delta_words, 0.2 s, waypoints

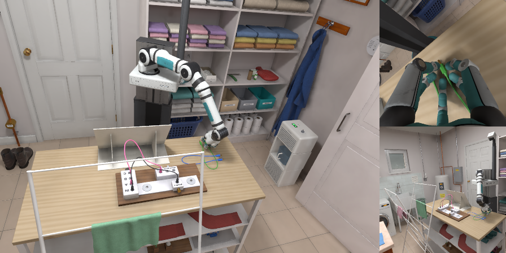R 253 1066 1358, -16 78 61, 20 63 -75, 30, tips 0 -23 147, 22 -7 147, 13 18 146, -14 19 147, -21 -7 147. Base. Camera 1096, 7 57 82, 99 -12 0

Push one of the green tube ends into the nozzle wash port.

R left 2 down 9 away 6 tipaway 0 close 9t500505500i495501500m497496500r504496500l505502500 B500500500
